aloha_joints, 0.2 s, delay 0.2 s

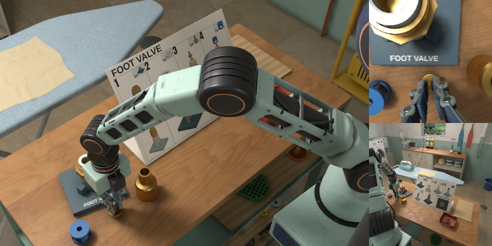R joints -55 49 -15 90 16 43 29, 425 384 45, 0 0 -100, 7 -100 0, 11. Torso joints 374. Base. Camera -191 638 1097, 52 -41 -75, -61 -79 1
[-0.955, 0.860, -0.261, 1.569, 0.287, 0.747, 0.501, 0.08, 0.374, 0.000, 0.000, 0.000]

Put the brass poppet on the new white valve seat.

[-0.968, 0.819, -0.282, 1.572, 0.285, 0.788, 0.502, 0.00, 0.374, 0.000, 0.000, 0.000]
